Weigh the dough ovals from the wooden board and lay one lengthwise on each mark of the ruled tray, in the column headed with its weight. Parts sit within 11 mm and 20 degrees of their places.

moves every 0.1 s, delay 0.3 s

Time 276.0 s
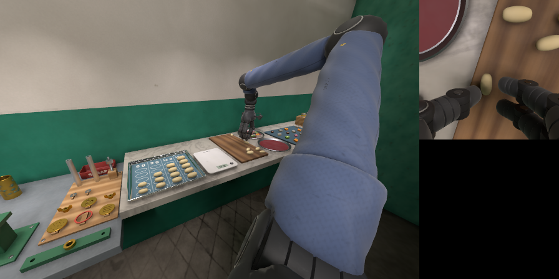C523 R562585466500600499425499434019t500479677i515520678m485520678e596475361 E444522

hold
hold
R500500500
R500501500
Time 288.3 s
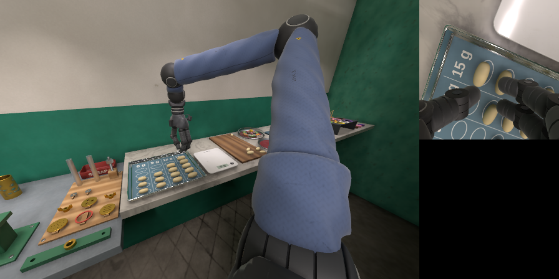C523 R465579419499600499575500434020t500478676i515520678m485520678e566470374 E444522

R538497540502490500500
R538497540502490500500
R539498540501491499500
R538499541501491499500
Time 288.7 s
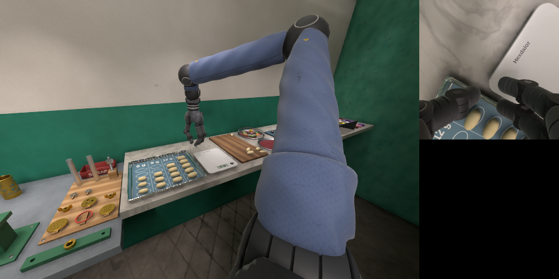C523 R482579437499600499584500446020t500478676i515520678m485520678e572471373 E444522

R538499541501490499500
R538499541501490499500
R538499541502490499500
R538500540502490499500
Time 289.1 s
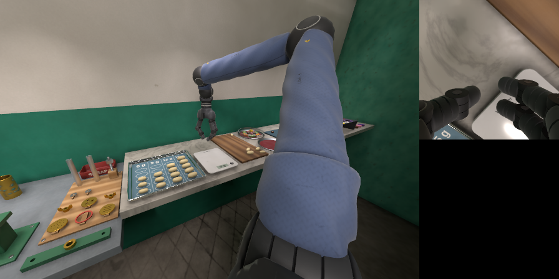C523 R500579457499600498592500460020t500478676i515520678m485520678e572471373 E444522

R538501540501490499500
R538501541501490499500
R538502541502490499500
R538502540502491500500
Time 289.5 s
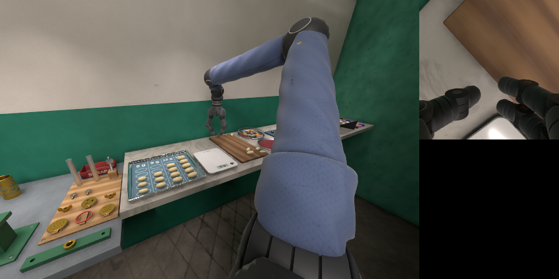C523 R516580474499600499597500475020t500478676i515520678m485520678e568472375 E444522

R538503539501491500500
R536504539501490499500e479521523
R529507532502492499500e483522522
R522508522501494499500e488519517
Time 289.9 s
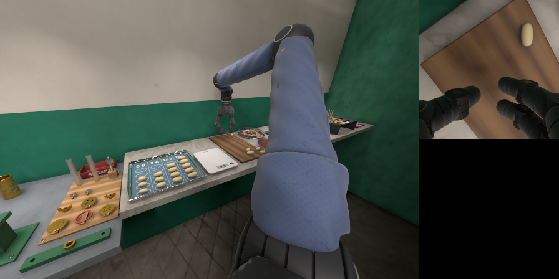C523 R533582492499600499599501488020t500478676i515520678m485520678e561476381 E444522

R512504510e493513511
Re496507506
R500498498501500500500
hold
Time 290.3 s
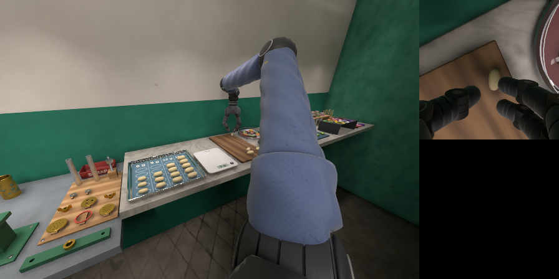C523 R542585502500600499600500498020t500478676i515520678m485520678e556481387 E444522

R500501499
R500509499501499500500
R500516499
R500516498501499500500
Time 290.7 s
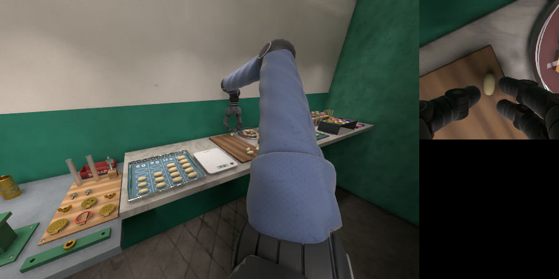C523 R542585502500600500600500498020t500478676i515520678m485520678e556481387 E444522

R499511498
R499504498
hold
R500498499
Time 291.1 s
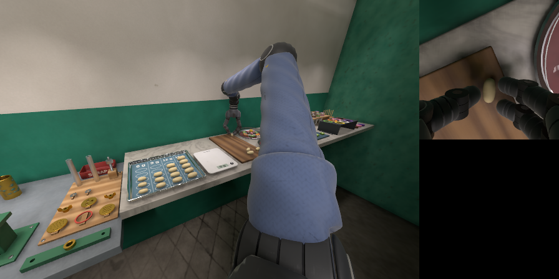C523 R542592502500600500600500499020t500478676i515520678m485520678e559484387 E444522

hold
Rt500504500i500496500m500496500
Rt500505500i500495500m500495500
hold
Rt500505500i500495500m500495500
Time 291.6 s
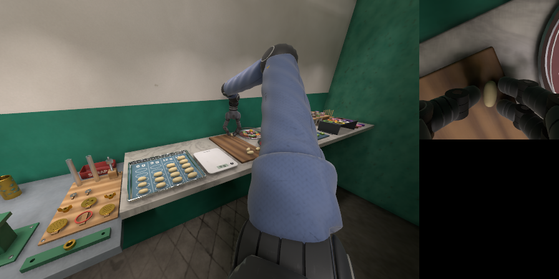C523 R542593502500600501600500499017t500480676i515519678m485519678e560484388 E444522

Rt500499500i500495500m500495500
Rt500501499i500499499m500499499
Rt500504498i500498498m500498498
Ri500500499m500500499
R500496498t500505499i500498500m500498500
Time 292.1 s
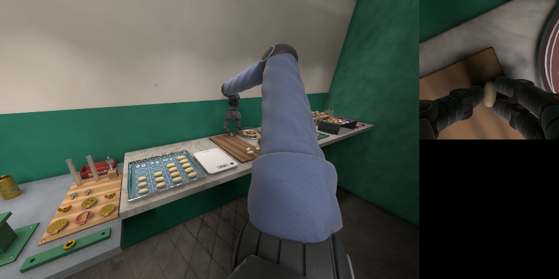C523 R542593502500600501600500499011t500482677i515514679m485515679e560484388 E444522

R500487496500501500500
R498478491500502500500i500497499m500497499
R491476476500504500500
R484480460500507500500
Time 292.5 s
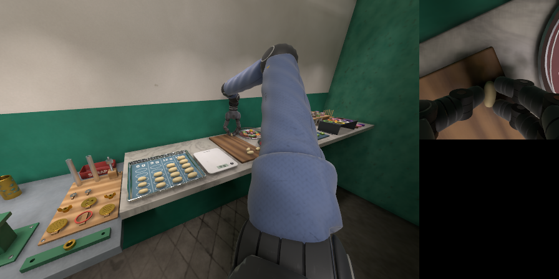C523 R542591502500600501600500499009t500484676i515515678m485516678e559483387 E444522

R481484451500509500500e528488480
R479488448499509500500e529492481
R478492447499509500500e527494483
R477494446499509500500e526496484
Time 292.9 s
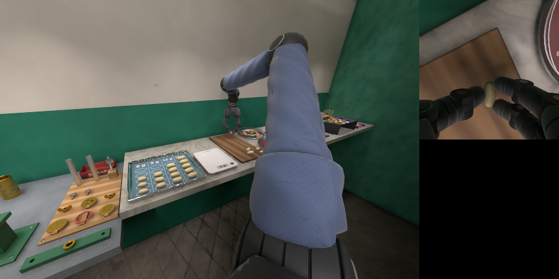C523 R537583491500600501600500491009t500484676i515515678m485515678e568475377 E444522

R478495446498510500500
R478496446498510500500
R478498446499509500500
R478499445499509501500
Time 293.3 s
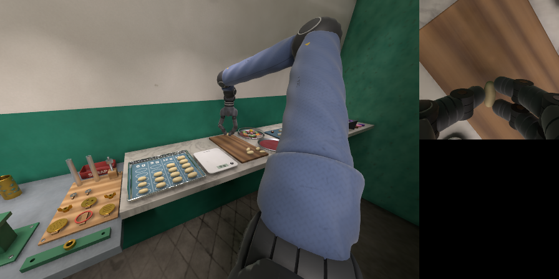C523 R528580469500600502598500478009t500484676i515515678m485515678e581471368 E444522

R477500446498509501500
R477502447498509500500
R477504446498509500500
R478506447499509501500e506495490
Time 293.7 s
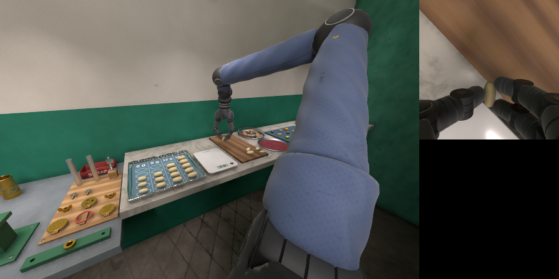C523 R518579446500600502593500464009t500484676i515515678m485515678e591471361 E444522

R481513454499509501500e502494492
R485518462499508500500
R491521478
R497518492
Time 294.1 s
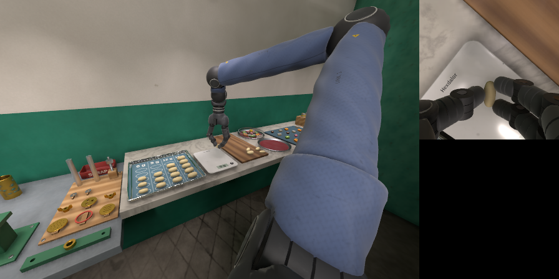C523 R508582424501600501588500452009t500484676i515515678m485515678e594470357 E444522

R500510498
hold
hold
hold
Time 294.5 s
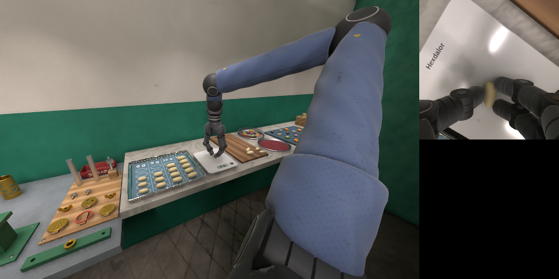C523 R505591417501600500585499448009t500484676i515515678m485515678e595473360 E444522

hold
hold
Rt500502500i500499500m500499500
Rt500501500i500499500m500499500
Rt500499500i500501500m500501500
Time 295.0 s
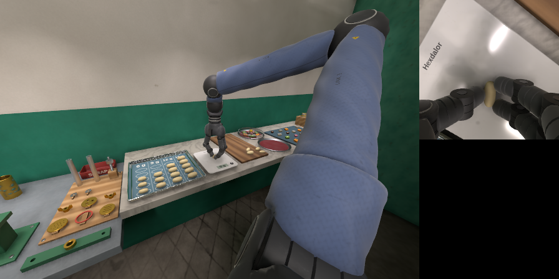C523 R505591417501600500585500448009t500484676i515515678m485515678e595473360 E444522

Rt500497500i500503500m500503500
Rt500496500i500504500m500504500
hold
hold
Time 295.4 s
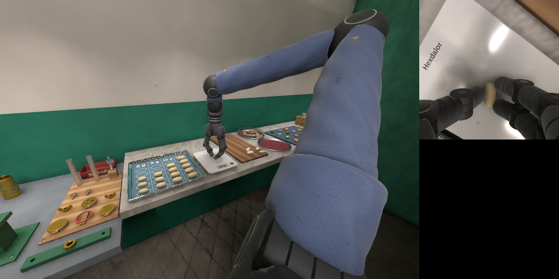C523 R505591417501600500585500448012t500482677i515516678m485516678e595473360 E444522

hold
Ri500501500
hold
hold
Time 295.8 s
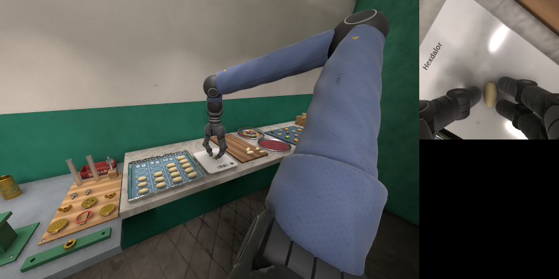C523 R505591417501600500585500448018t500479677i515519678m485520678e595473360 E444522

hold
R500499499t500506500i500494500m500495500
R500500499500500501500
Rt500506500m500495500
Rt500501500m500499500
Rt500504498i500497499m500497499
hold
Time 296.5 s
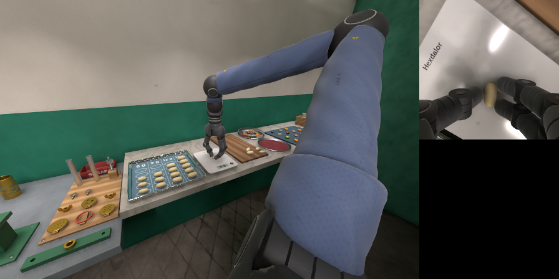C523 R505591417500600500585500448010t500483677i515516679m485516678e596474360 E444522

Rt500506498i500496499m500496499
R500497499
R498488498500501500500t500504499
R493479496500502500500
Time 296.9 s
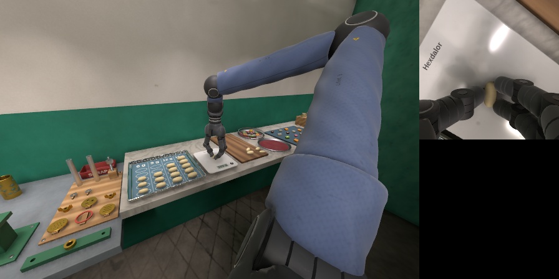C523 R505591417500600500585500448009t500484677i515515679m485516678e596474360 E444522

R477478490500505500500
R460482483500508500500
R451488480500509500500
R449492480500509500500
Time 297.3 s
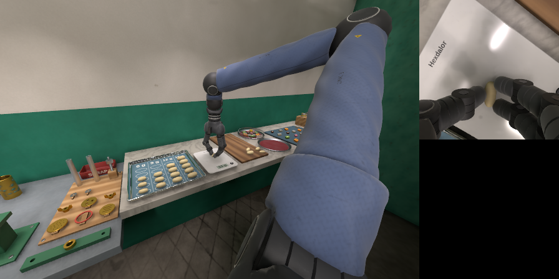C523 R503586416500600500584500446008t500485677i515515679m485516679e593471359 E444522

R449495479500509500500
R448496479500510501500
R448497479500510501500
R448499479499509501500
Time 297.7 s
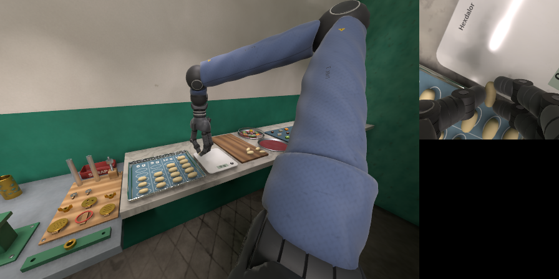C523 R482581408501600500576500435008t500485677i515515679m485515679e578466365 E444522

R447501479499509501500e463508523
R448501479500509502500e464511523
R449503480500509502500e460504515
R448503479500510501500e455498509
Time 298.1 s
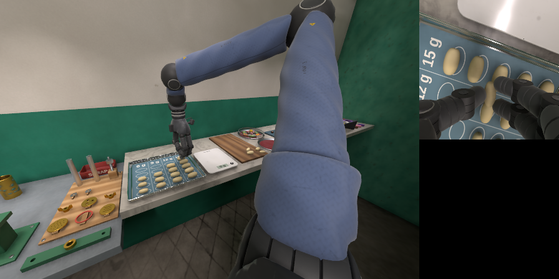C523 R459581400501600500566499425008t500485677i515515679m485515679e560464371 E444522

R448506478500510501500
R450509480500509501500
R458516483500508501500e462517519
R467520487500507502500e473532530
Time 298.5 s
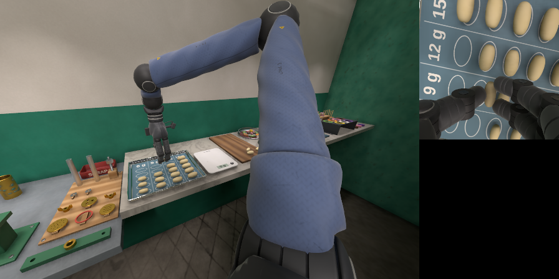C523 R437583392501600500555499416008t500485677i515515679m485515679e539463375 E444522

R483521494e488534530
R495516497e496523520
R500507498500500501500
R501501498
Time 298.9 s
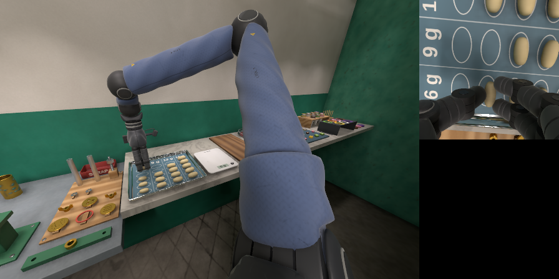C523 R421592385500600500545500411008t500485677i515515679m485515679e526471383 E444522

hold
hold
Rt500503499
Rt500501500i500499500m500499500
